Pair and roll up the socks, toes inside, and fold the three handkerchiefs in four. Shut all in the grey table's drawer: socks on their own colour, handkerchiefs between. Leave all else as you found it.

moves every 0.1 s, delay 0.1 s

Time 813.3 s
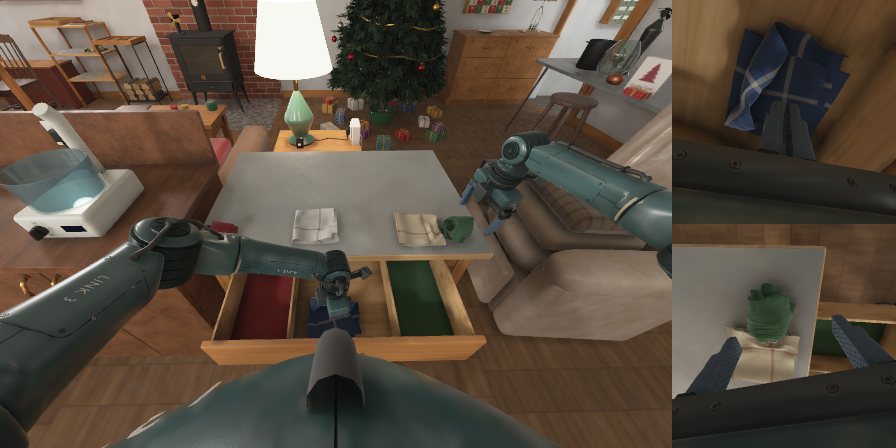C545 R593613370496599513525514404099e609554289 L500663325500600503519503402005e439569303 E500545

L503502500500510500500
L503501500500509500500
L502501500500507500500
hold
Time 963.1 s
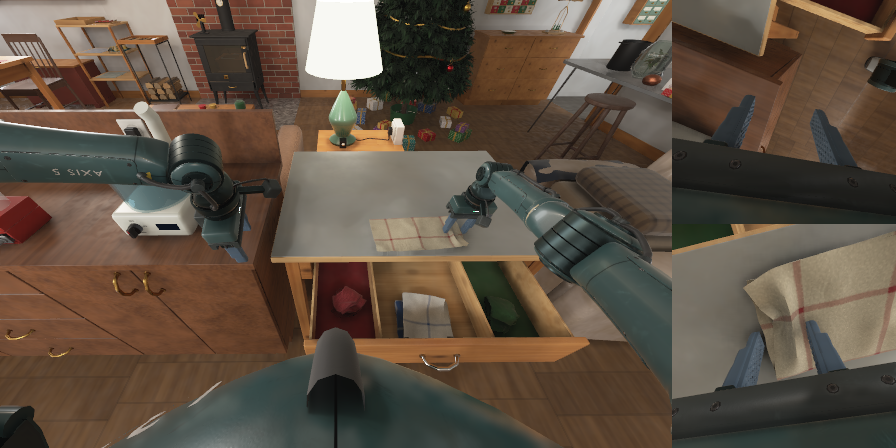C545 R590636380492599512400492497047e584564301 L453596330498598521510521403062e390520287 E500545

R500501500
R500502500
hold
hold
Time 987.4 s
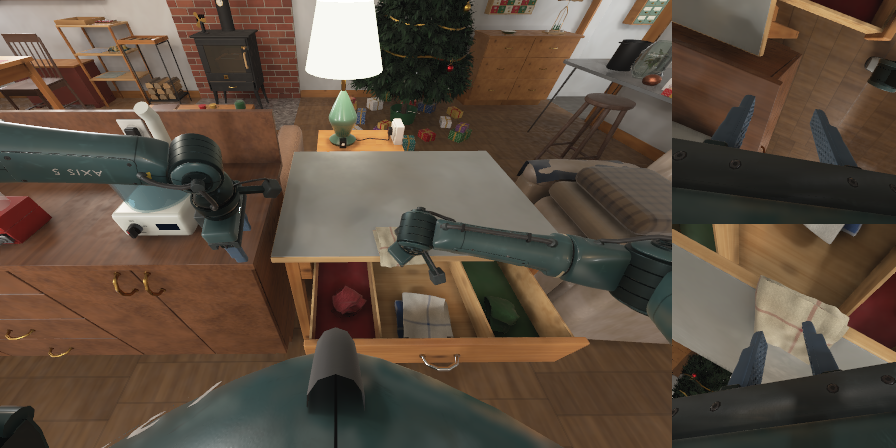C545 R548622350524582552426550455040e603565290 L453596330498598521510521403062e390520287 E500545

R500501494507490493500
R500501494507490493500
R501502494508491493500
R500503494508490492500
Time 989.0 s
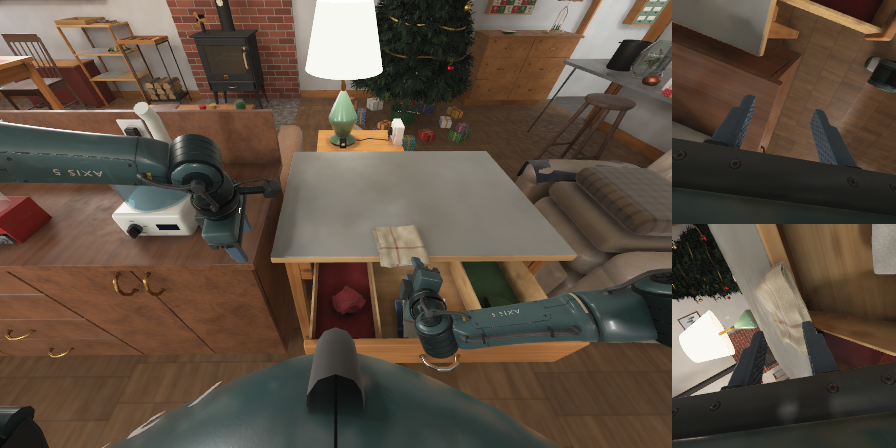C545 R549630340508538592486592463040e608571282 L453596330498598521510521403062e390520287 E500545

R500505500504494496500
R500506500504495497500
R500506501503496497500
R500506501503496497500
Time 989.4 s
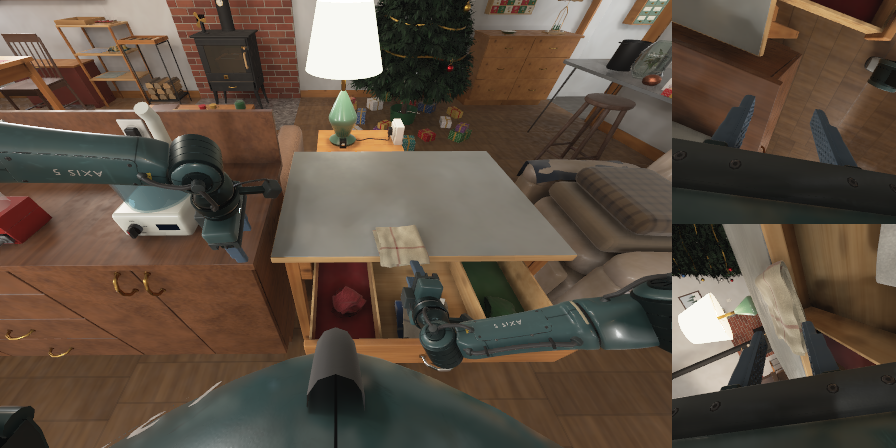C545 R549632340503533594493594467040e608571281 L453596330498598521510521403062e390520287 E500545

R500505501503496497500
R500505502503497498500
R500504502502498498500
R501503501501498499500
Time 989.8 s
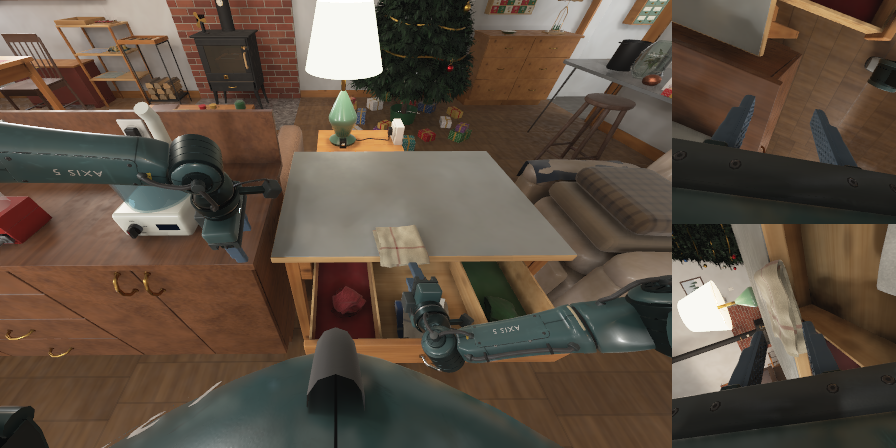C545 R549634341499529596499596471040e608573281 L453596330498598521510521403062e390520287 E500545

R500502500e499498503
hold
hold
hold
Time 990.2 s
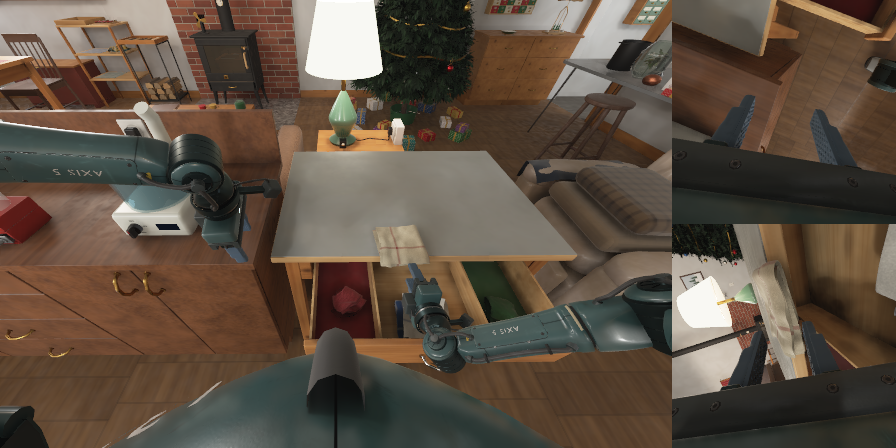C545 R549635341498528596500596472040e607572282 L453596330498598521510521403062e390520287 E500545

R500502503501500500510
R500504505502500500500
R499506507503500500500
R499507508503500500500
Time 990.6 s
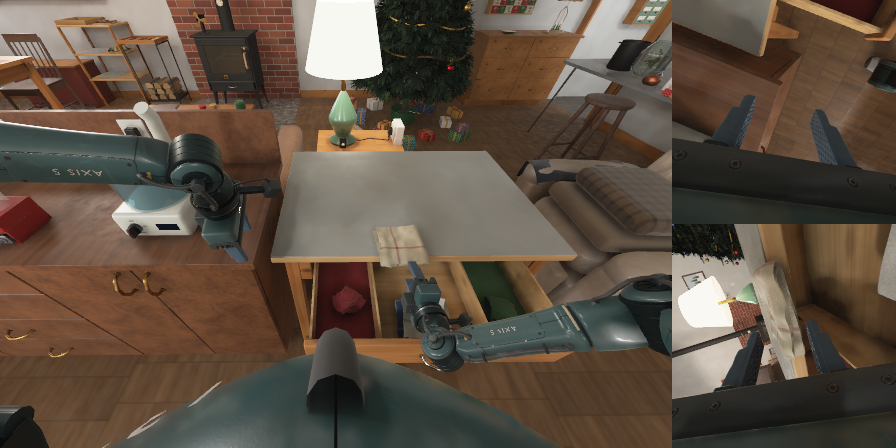C545 R549636342498526596500596474050e607573282 L453596330498598521510521403062e390520287 E500545

R500507509503500500500
R500506510503500500500
R500504513
R500503515
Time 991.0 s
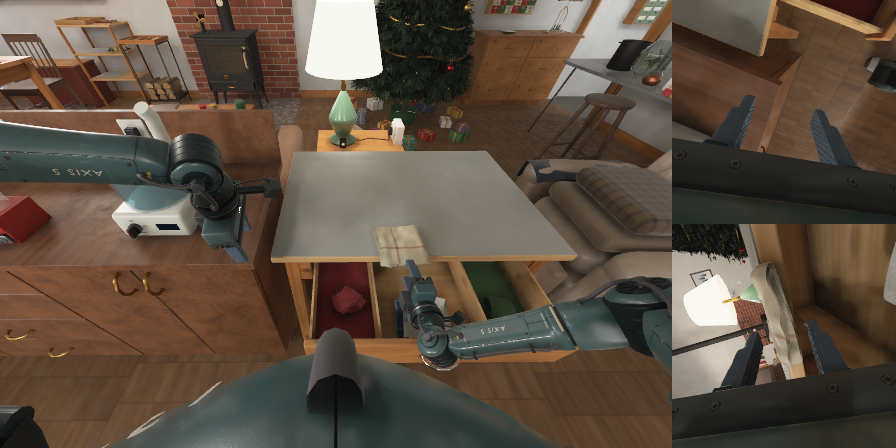C545 R549639346498522598500598478050e603576283 L453596330498598521510521403062e390520287 E500545

R500502516
R500502516
R500501515
R500501512
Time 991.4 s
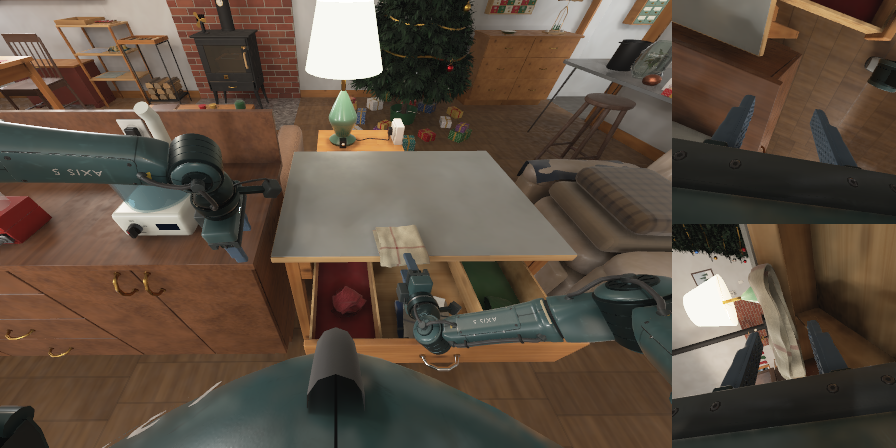C545 R549640353498521598500598479050e601576284 L453596330498598521510521403062e390520287 E500545

R500501506501500500500
hold
hold
hold
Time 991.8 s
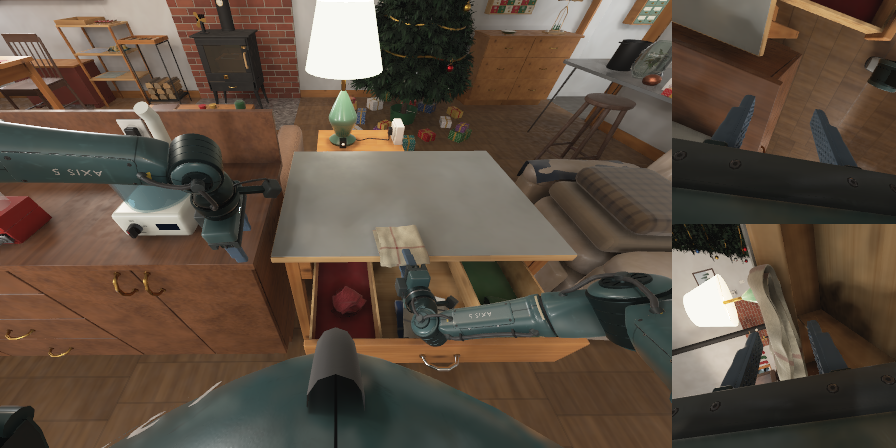C545 R549640356498520598500598480050e600576285 L453596330498598521510521403062e390520287 E500545

R500498500500500500493e500496503
R500496499
R500495498500500500493
R500495497
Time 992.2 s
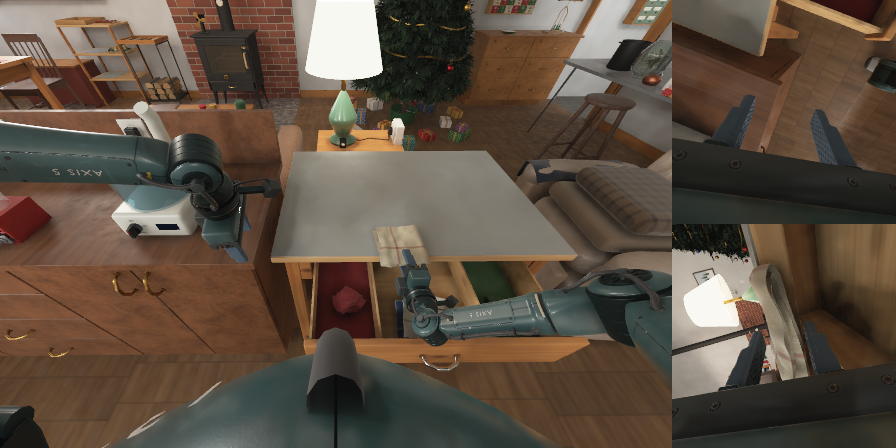C545 R548640356498520598500598480043e600575286 L453596330498598521510521403062e390520287 E500545

R500495498500500500493
R500496498
R500498498500500500493
R500499499
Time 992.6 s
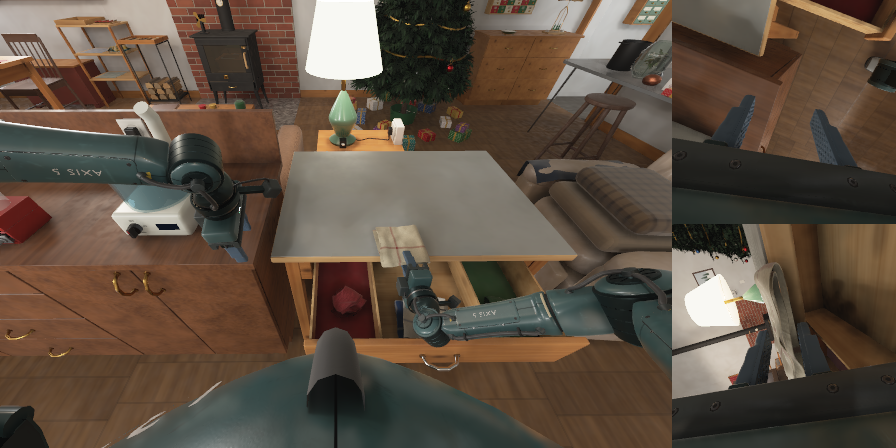C545 R549638355498521598500598479030e602574285 L453596330498598521510521403062e390520287 E500545

R500500499500500500493
hold
R500500500500500500494
hold
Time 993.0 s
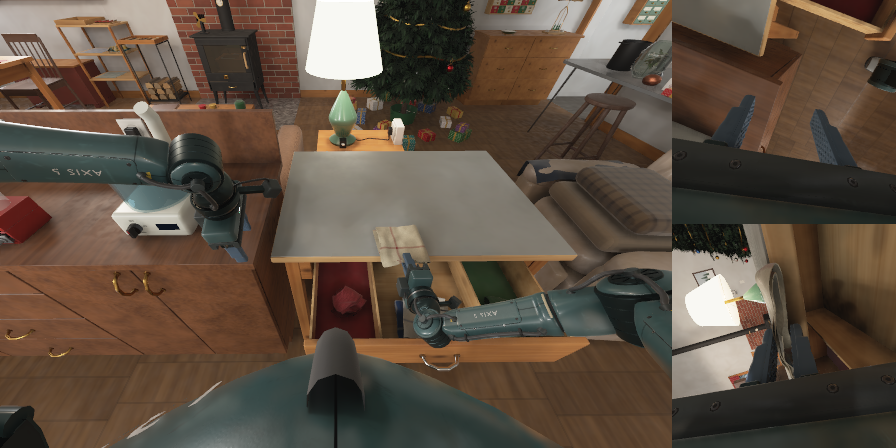C545 R549637354498521598500598479016e602574285 L453596330498598521510521403062e390520287 E500545

R500500500500500500497
hold
R500500500500500500497
hold
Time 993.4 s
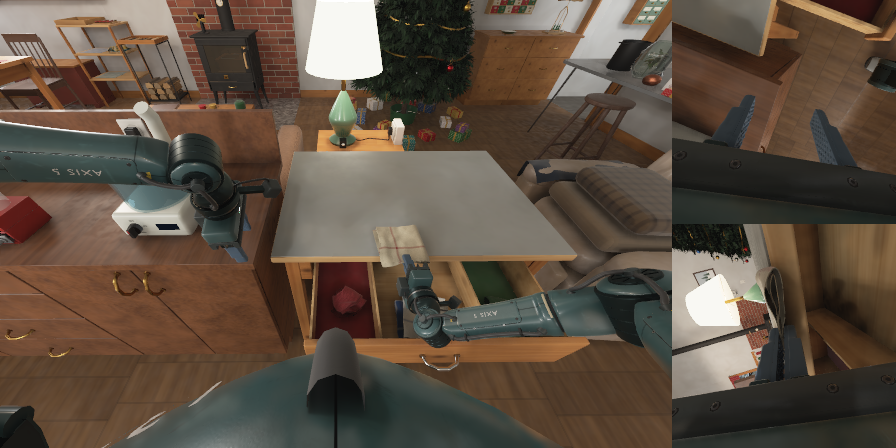C545 R549637355498521598500598479004e602574285 L453596330498598521510521403062e390520287 E500545

hold
R500496498495500500500
R501492496491500499500
R502489496489500499500
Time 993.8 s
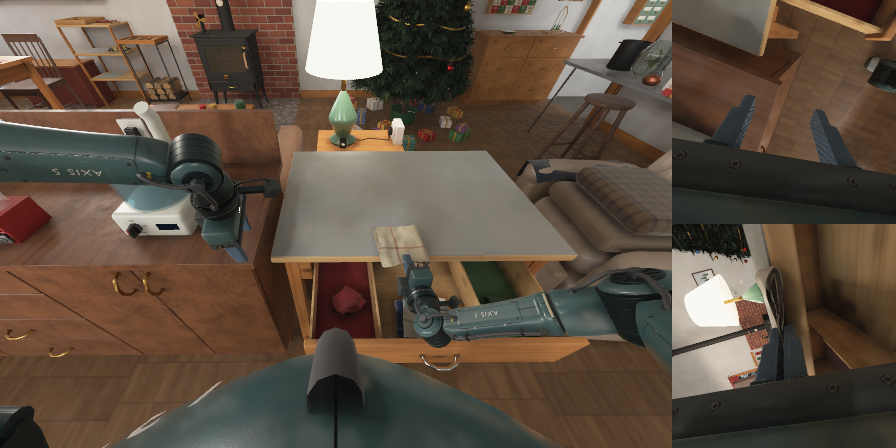C545 R549636354498525597500597475003e604571285 L453596330498598521510521403062e390520287 E500545

R502487496487500500500
R502486495486501500500
R502486494486501500500e511475502
R503487495487500500500
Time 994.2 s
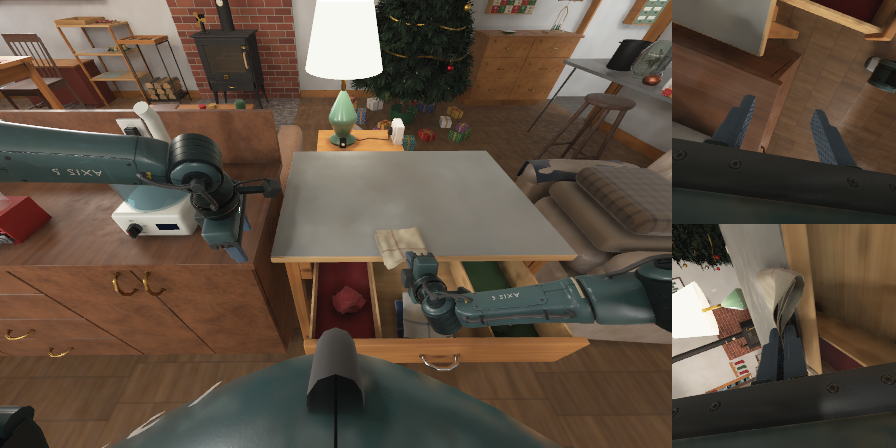C545 R549631352498541591501591459003e609565285 L453596330498598521510521403062e390520287 E500545

R503488495487500499500
R502489494487500499500
R502488494487500500500
R503489494488500500500
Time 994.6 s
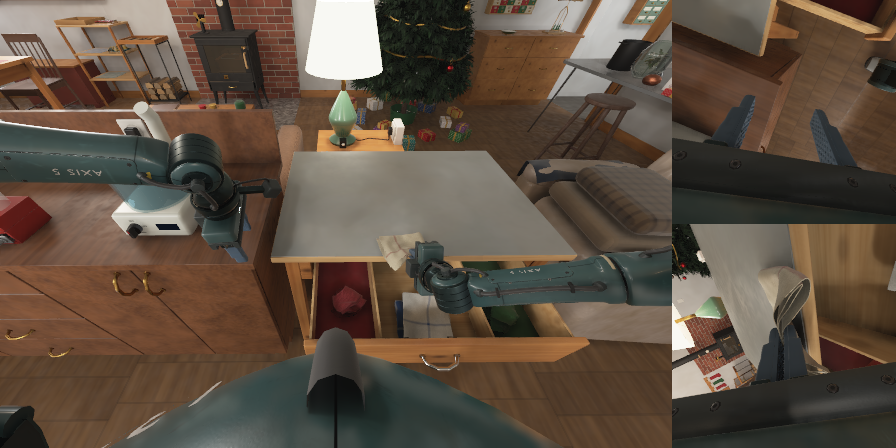C545 R550625349498560580502580440003e613553285 L453596330498598521510521403062e390520287 E500545

R503489494487500500500
R503489494487501500500
R503489494487501499500
R504490493487500499500
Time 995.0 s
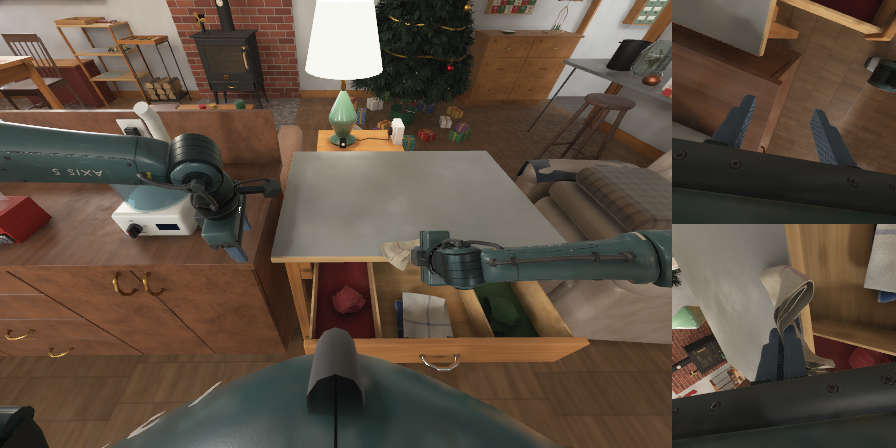C545 R551621347498572569501569428003e615547285 L453596330498598521510521403062e390520287 E500545

R505490493488500500500e501481500
R505489492488502501500
R505489492487504501500
R505489491486506501500
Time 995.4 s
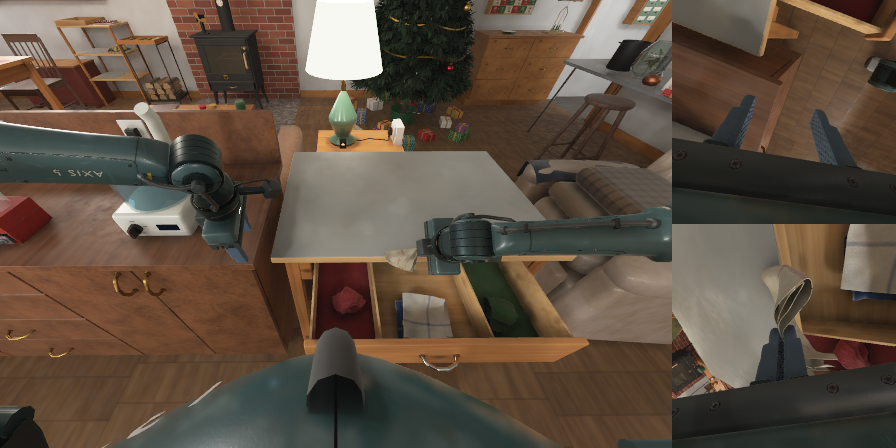C545 R553616343499583555501555417003e616540285 L453597330498598521510521403062e390520287 E500545

R506488490485508501500
R507488489485511501500
R507489490486512501500
R507491490487513502500
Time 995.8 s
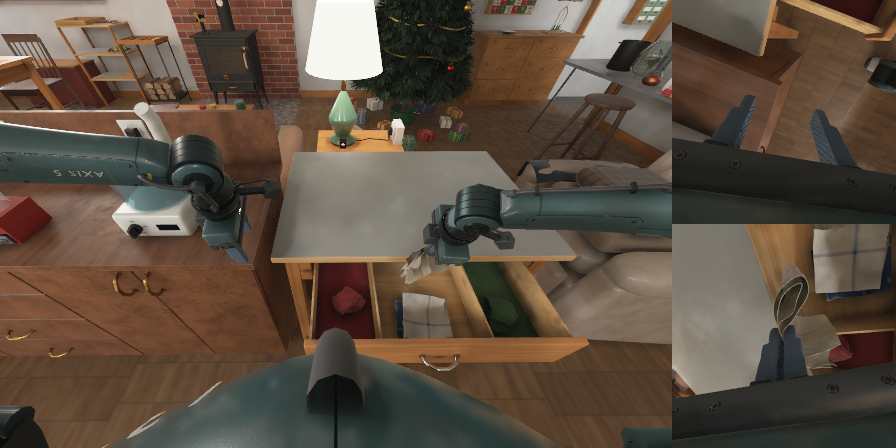C545 R556611339503593536490536407003e616534285 L453597330498598521510521403062e390520287 E500545

R507491491489514502500
R508494491492514501500
R508497492494514501500
R509499493496514501500
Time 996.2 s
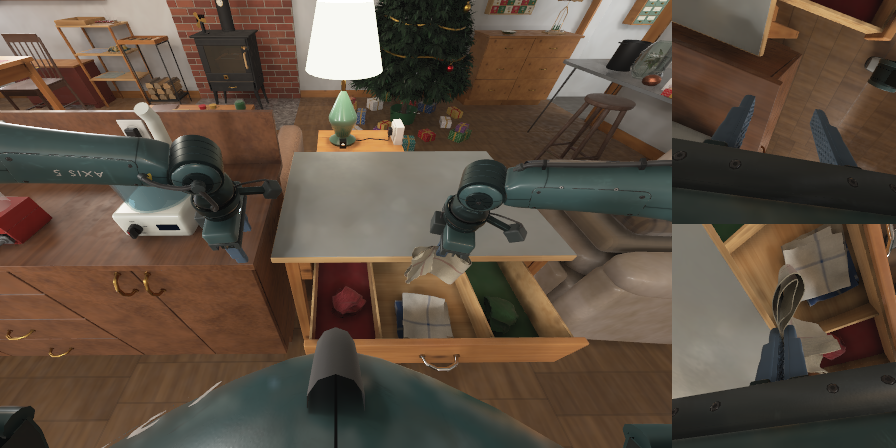C545 R559607335506598520470520407003e615533284 L453597330498598521510521403062e390520287 E500545

R509500494497513501500
R508501494498514501500e502498497
R508502494498515502500
R509503495499515502500
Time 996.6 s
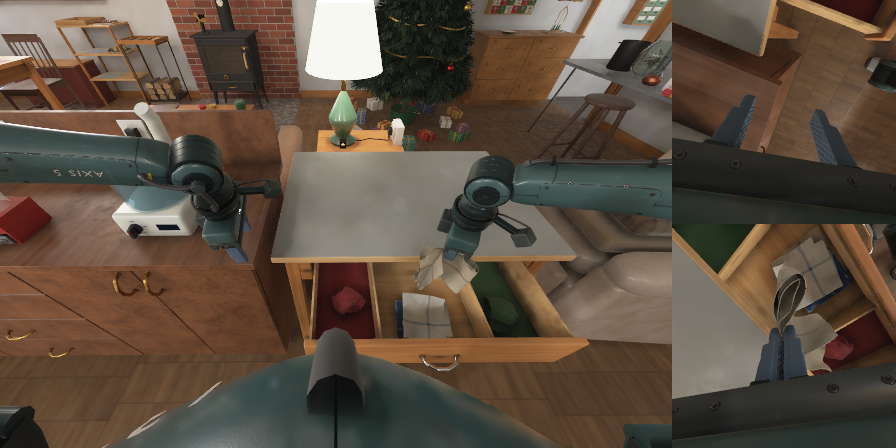C545 R563607332507599513451515414003e617532283 L453597330498598521510521403062e390520287 E500545

R510504495498516503500
R509504495498516503500
R509504495498516503500
R509505496498516502500
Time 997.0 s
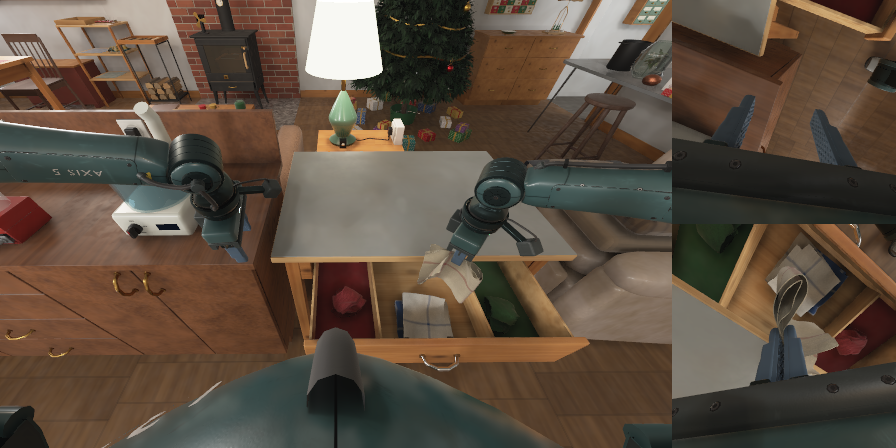C545 R567608330506599509432510428003e619533280 L453596330498598521510521403062e390520287 E500545

R510505496497516503500
R509506496497516503500
R509506497498515503500
R509506498498515502500
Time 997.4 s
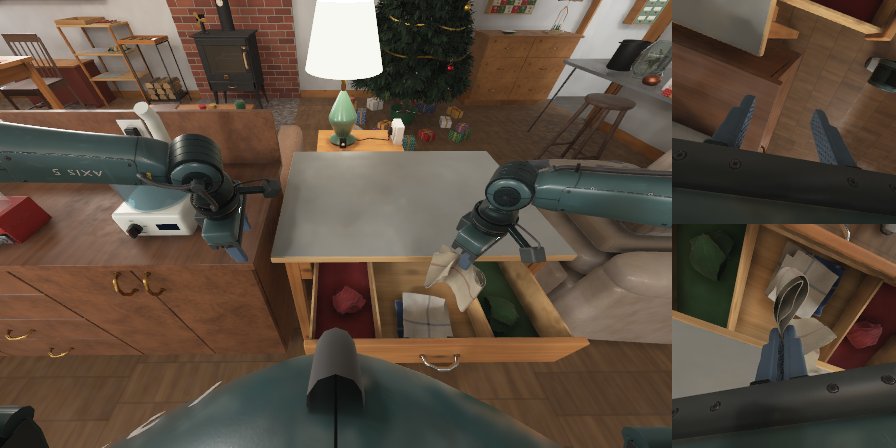C545 R571611328502600503414504448003e622535276 L453596330498598521510521403062e390520287 E500545

R509506498497514502500e502501497
R509508498498513502500e502500496
R510510498499514501500
R510511499499514500500
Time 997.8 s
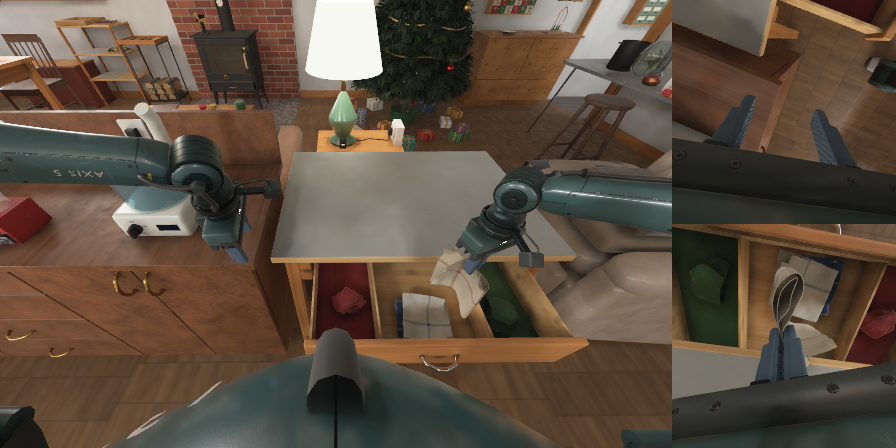C545 R575614328500600500406499465003e623535275 L453596330498598521510521403062e390520287 E500545

R510512499500514500500
R509514498501513500500
R509514499501512499500
R507514500500509499500
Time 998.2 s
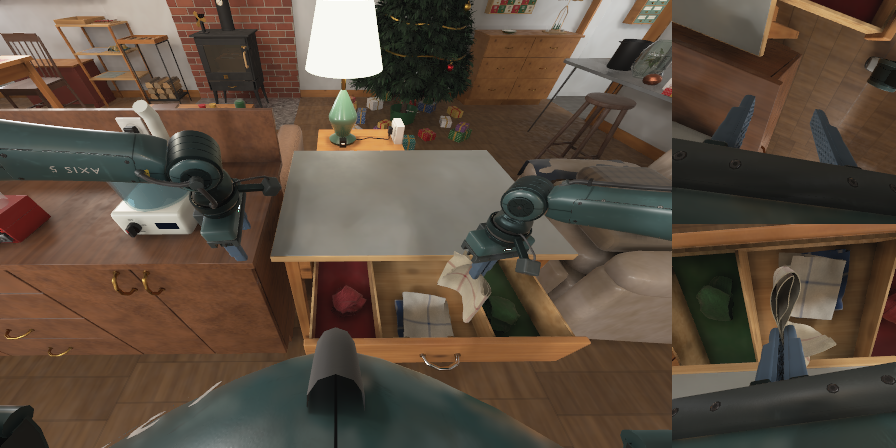C545 R579618327499600500401499485003e624537273 L453595330498598521510521403062e390520286 E500545

R505514499500507499500
R503512499501504500500
R503511500501503500500
R502511500
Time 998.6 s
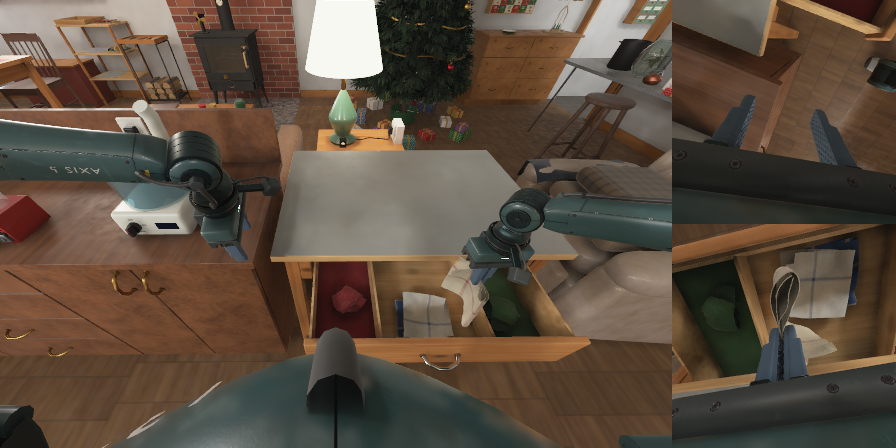C545 R581625327500600500400500497003e624539273 L453595330498598521510521403062e390520286 E500545

R501512500500501500500
R501511500500501500500
R501509500500501500500
R501507500
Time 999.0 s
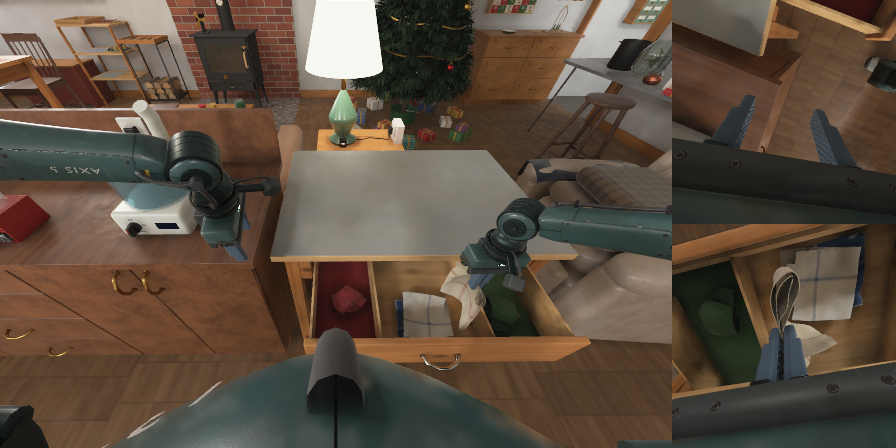C545 R582629327500600500400500498003e624541274 L453595330498598521510521403062e390520286 E500545

R500505500500501500500
R500503500
hold
hold
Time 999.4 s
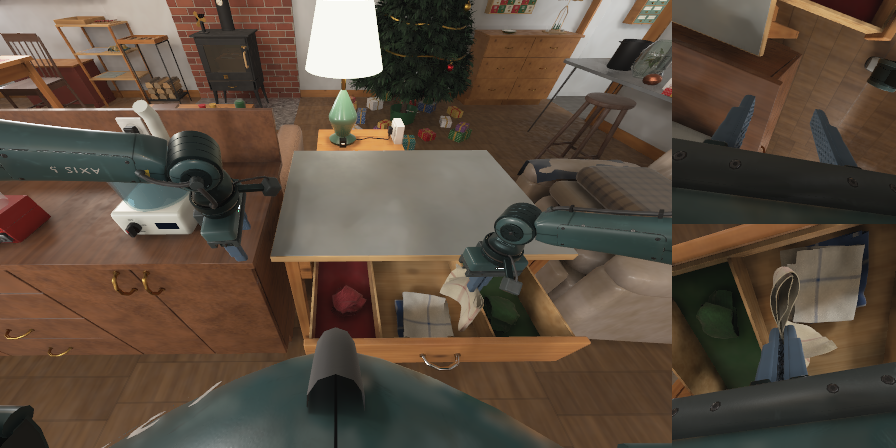C545 R582631327500600500400500500003e623542274 L453595330498598521510521403062e390520286 E500545

hold
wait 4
R492499500e496497506
R484499500500500499500
R478498501
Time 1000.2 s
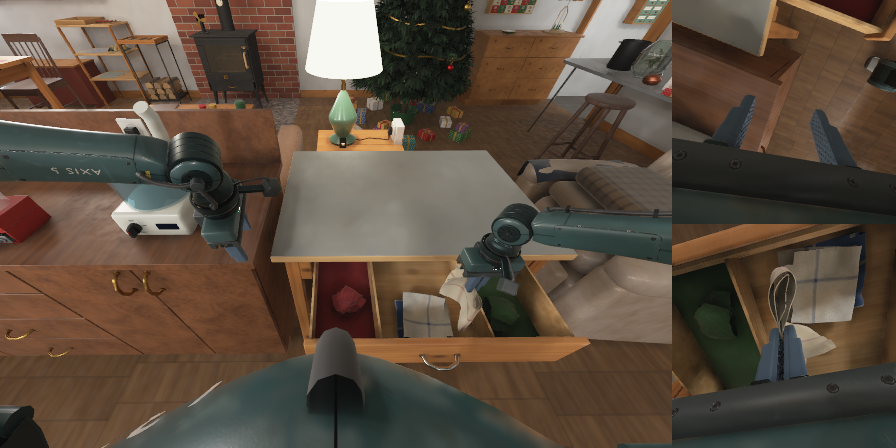C545 R580632327500600500400500500003e623542275 L453596330498598521510521403062e390520287 E500545

R475498500500500499500
R473497500500500499500
R471498500500500499500
R471498500500500499500
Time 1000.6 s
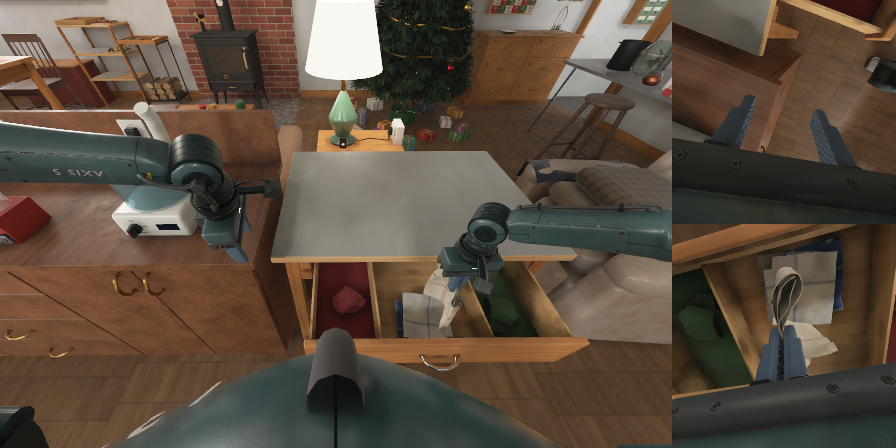C545 R569631327502600500400502499003e618543281 L453596330498598521510521403062e390520287 E500545

R472498500500500499500e485498517
R475498500
R478499500
R480500500
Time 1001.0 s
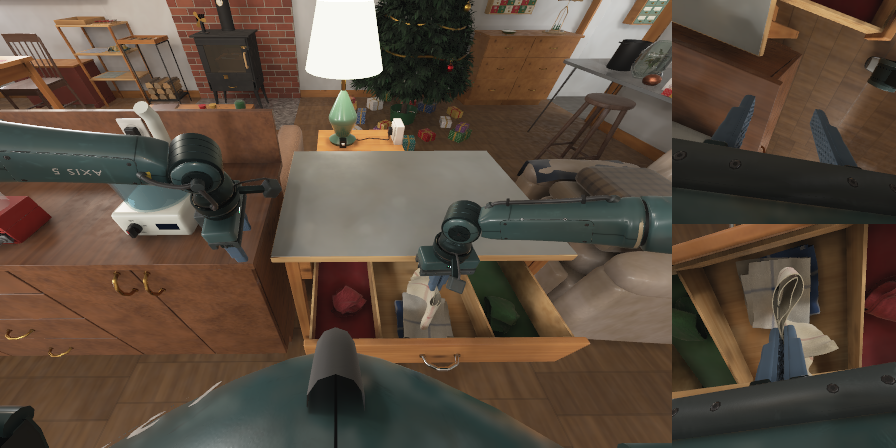C545 R556630327503600500400503499003e611543290 L453596330498598521510521403062e390520287 E500545

R481501501
R482502501
R482504500500500501500
R484505500
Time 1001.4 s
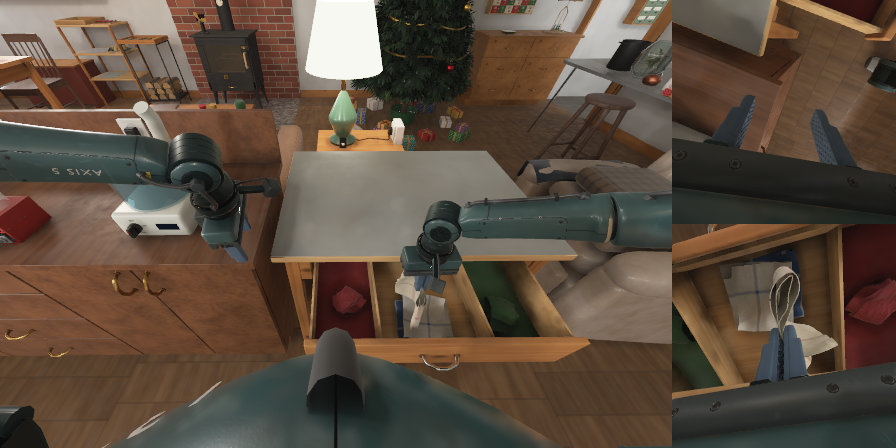C545 R549631327503600500400503499003e607544293 L453596330498598521510521403062e390520287 E500545

R486505500501500502500
R490505500
R494506499500500502500
R498507500500500502500
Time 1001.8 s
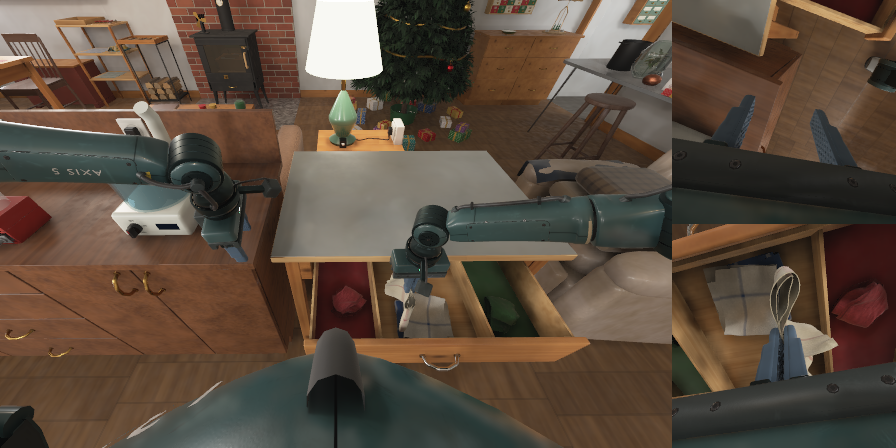C545 R544633327501600500400501499003e603546295 L453596330498598521510521403062e390520287 E500545

R501508500500500503500
R504509500500501504500
R505509500500501504500
R506507500500500504500
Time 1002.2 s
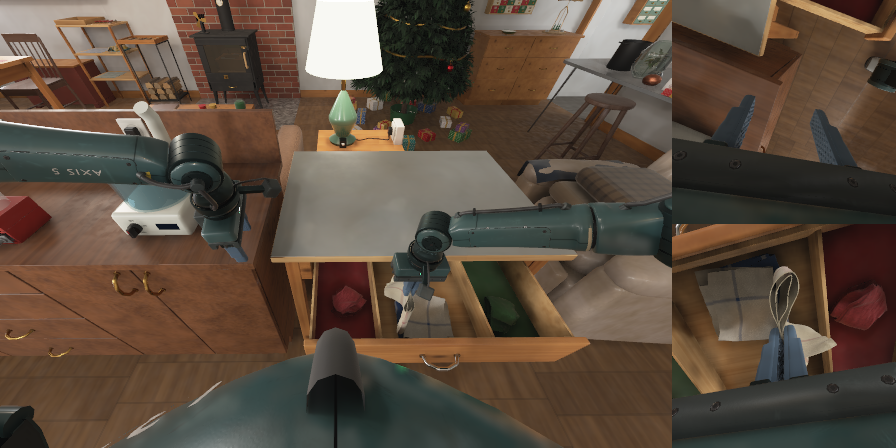C545 R544637327496600500400496500003e605548294 L453596330498598521510521403062e390520287 E500545

R507506500500500505500
R509505499500500506500
R510505499500500507500e512500489
R511505500499500507500
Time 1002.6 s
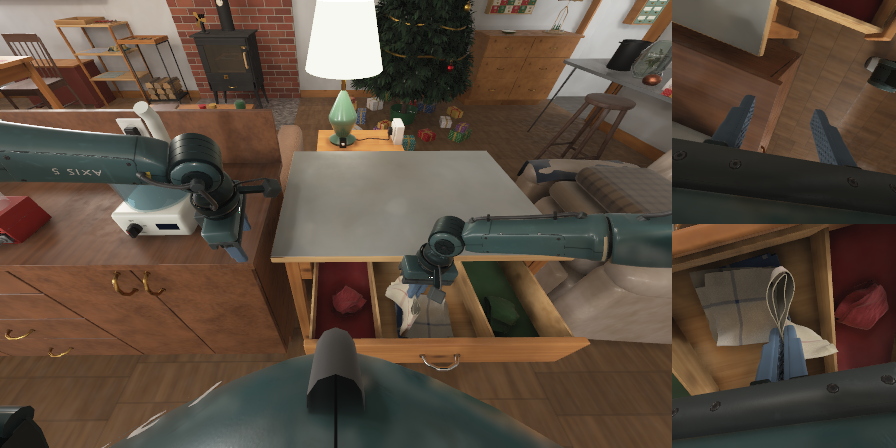C545 R548639327488599500401488499003e609550290 L453596330498598521510521403062e390520287 E500545

R511505500499500507500
R511506500500500506500
R511507500501500505500
R510508500500500506500
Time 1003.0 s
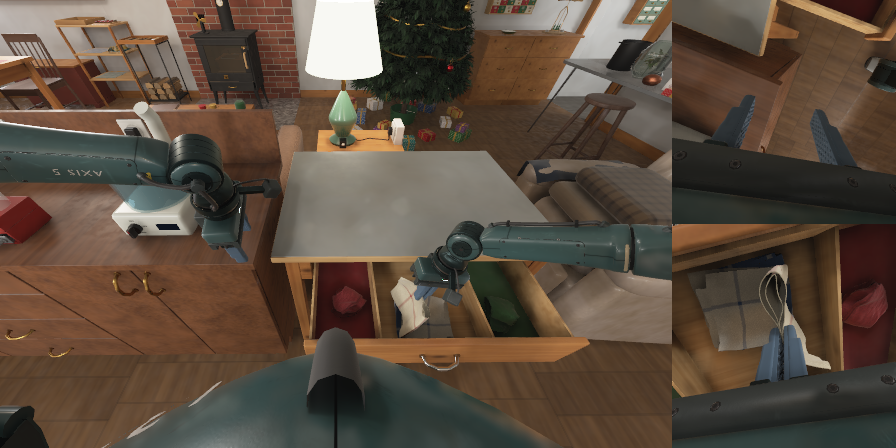C545 R552642327478598500402478499003e613551285 L453596330498598521510521403062e390520287 E500545

R511510499500500506500
R511510499500500505500
R509509500500500505500
R507506500500501504500
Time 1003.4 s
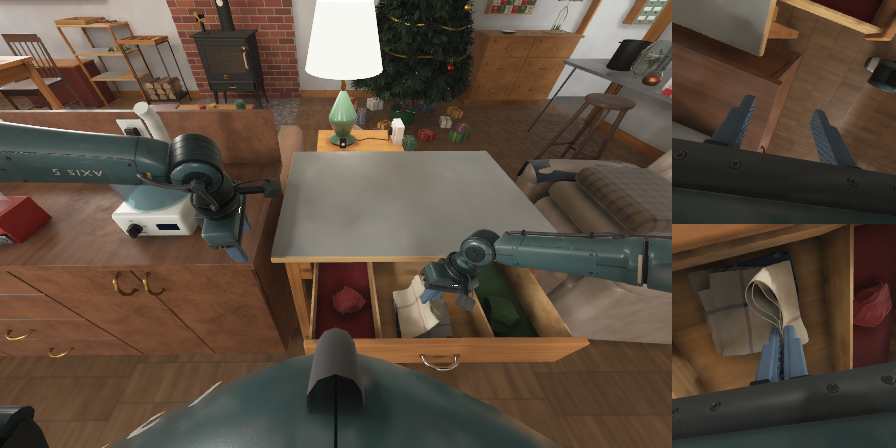C545 R557646327471596500404471499003e616553281 L453596330498598521510521403062e390520287 E500545

R506505500500501503500
R503503500
hold
hold
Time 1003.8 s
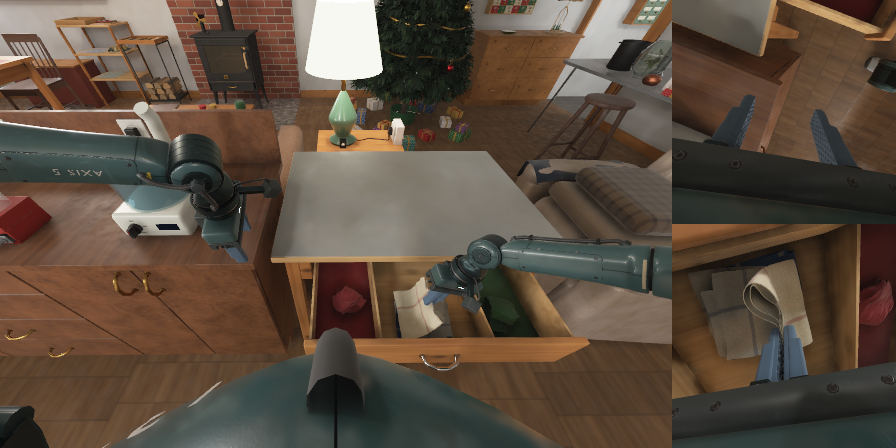C545 R559648327467594500406467500003e618555279 L453596330498598521510521403062e390520287 E500545

hold
hold
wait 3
R503503500500500501500
R506506500500500502500
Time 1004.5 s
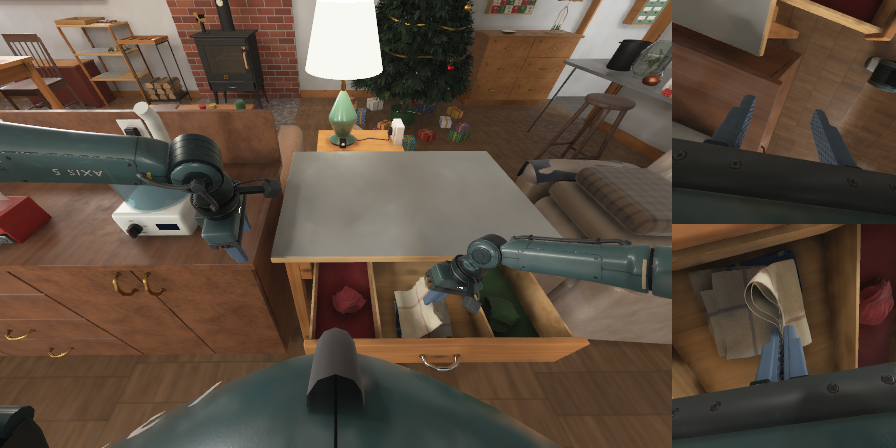C545 R559648327467594500406467500003e618555279 L453596330498598521510521403062e390520287 E500545

R509508499500500504500
R510509499500500504500
R511510499500500504500
R510510500500500504500
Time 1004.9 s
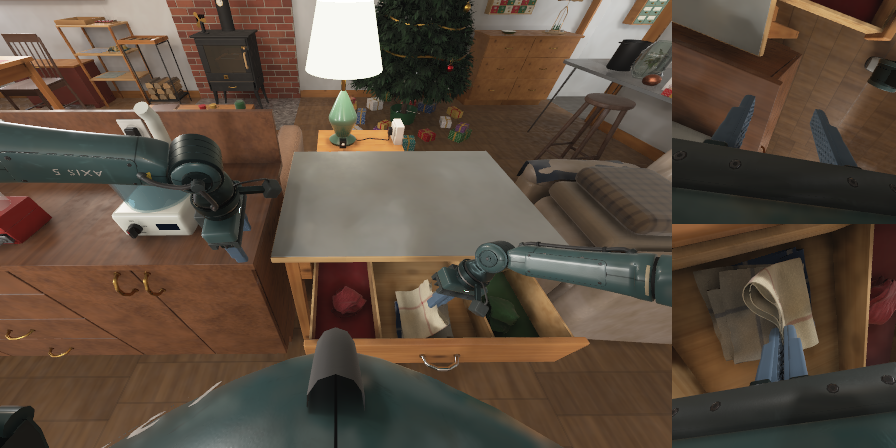C545 R563652327463593500407463500003e619557277 L453596330498598521510521403062e390520287 E500545

R510510500500500504500
R509510500500500504500
R508510500500500503500
R508510500500500503500
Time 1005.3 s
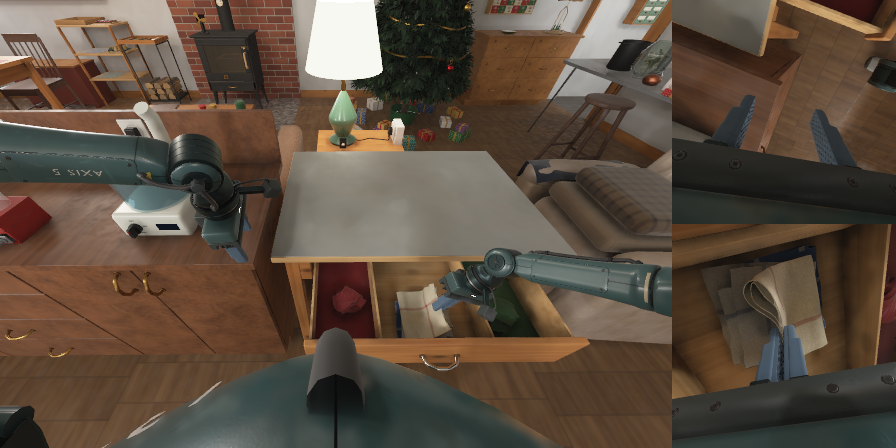C545 R568656327457590500410457500003e619560275 L453596330498598521510521403062e390520287 E500545

R508510500500500503500
R508510499500500503500
R507509499500500502500
R506508500500500502500
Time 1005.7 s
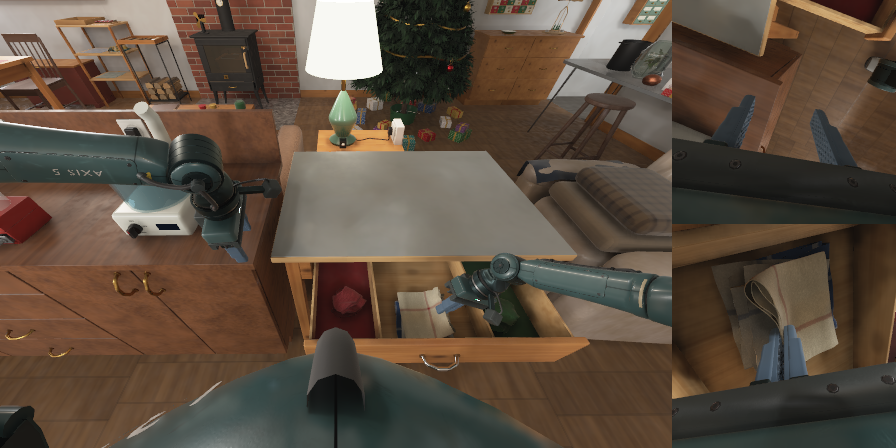C545 R571661327454589500411454499003e619563274 L453596330498598521510521403062e390520287 E500545

R505507500500500502500
R504506500
R502503500500500501500
R501501500
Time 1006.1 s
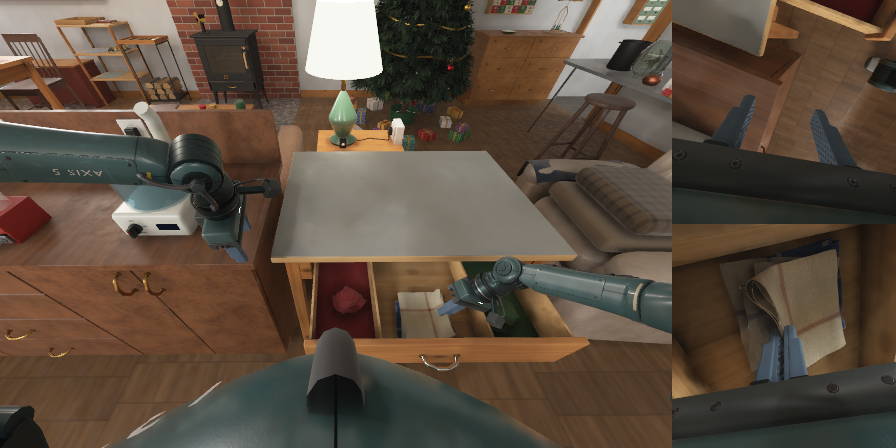C545 R573663327452588500412452499003e618566273 L453596330498598521510521403062e390520287 E500545

hold
hold
hold
R500500500500500500525
R500499500
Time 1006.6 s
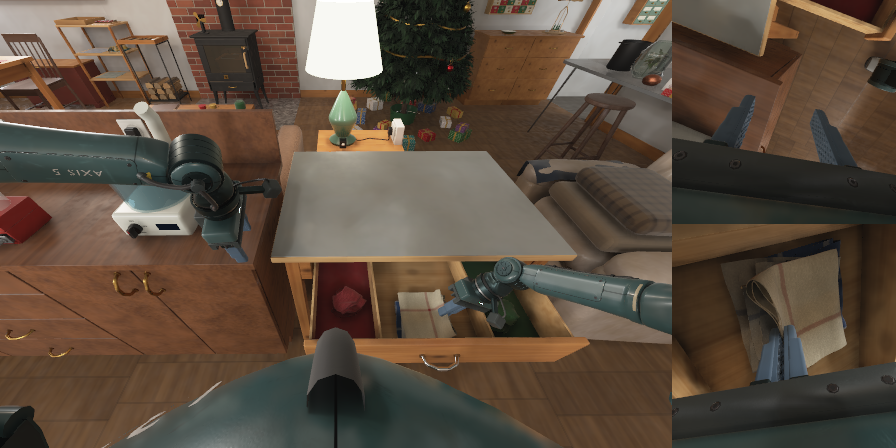C545 R573663327451587500413451499004e618566273 L453596330498598521510521403062e390520287 E500545

hold
hold
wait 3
R500499500
hold
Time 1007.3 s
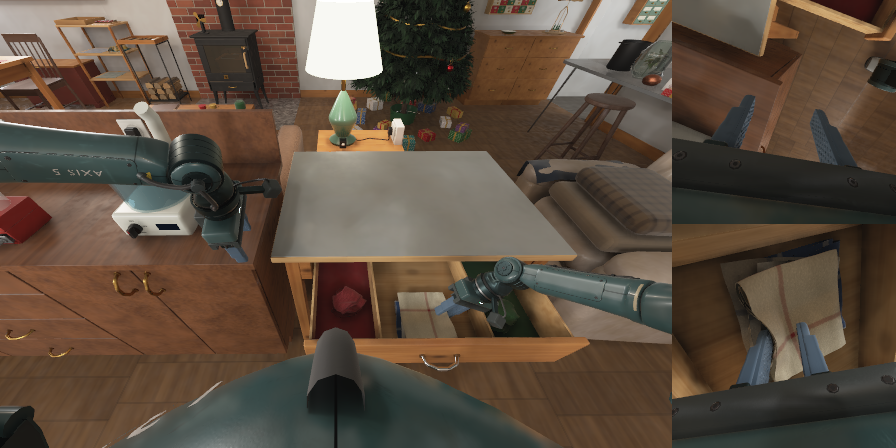C545 R573663327451587500413451499028e618566273 L453596330498598521510521403062e390520287 E500545

R501498500
R503496500500500499500
R505495500
R507494500499500498500
